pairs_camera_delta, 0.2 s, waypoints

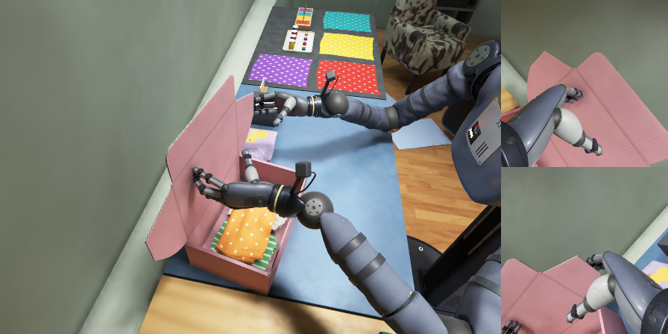R 35 -155 889, -78 49 -40, -63 -57 53, 96, tips 15 -12 123, 21 106 124, 4 106 125, -12 106 122, -28 103 103. L -62 -8 684, -49 -61 62, 87 -36 33, 96, tips 15 12 123, 21 -106 124, 4 -106 125, -12 -107 122, -28 -103 103. Base. Camera 1588, -1 -68 -73

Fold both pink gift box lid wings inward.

R: position x=-2 y=-2 z=+1 grip=-1 thumb thumb_x=+0 thumb_y=+4 thumb_z=+1 index index_x=+0 index_y=-8 index_z=+1 middle middle_x=+0 middle_y=-4 middle_z=+0 ring ring_x=+0 ring_y=-4 ring_z=+0 little little_x=+0 little_y=-4 little_z=+2 | L: position x=+5 y=+4 z=-3 rotation rx=+0.5 ry=+0.3 rz=+0.4 grip=-9 thumb thumb_x=+0 thumb_y=-12 thumb_z=+1 index index_x=+0 index_y=+11 index_z=+1 middle middle_x=+0 middle_y=+8 middle_z=+0 ring ring_x=+0 ring_y=+8 ring_z=+0 little little_x=+0 little_y=+6 little_z=+3 | base forward=+0 left=+0 turn_left=+0.0
